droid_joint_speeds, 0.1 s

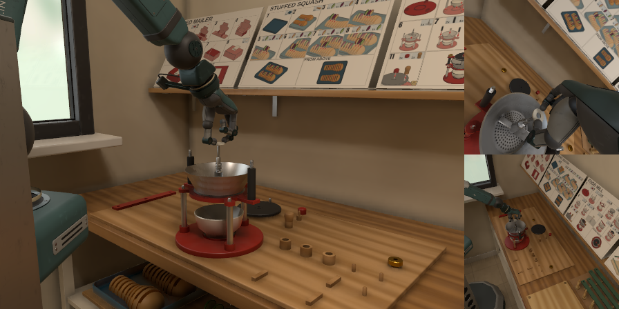R joints 42 4 127 11 -1, 416 -302 239, 0 -2 -100, 75 -66 1, 13, tips 17 24 107, 19 59 108, 6 45 64. Torso joints 650. Base. Camera -472 -366 382, 98 4 -18, 4 -100 0

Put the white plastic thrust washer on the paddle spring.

[0.00, 0.04, -0.02, -0.02, 0.00, 0.90, 0.000, 0.000, 0.000, 0.000, 0.000, 0.000, 0.000, 0.000, 0.000, 0.000, 0.000, 0.000, 0.00]
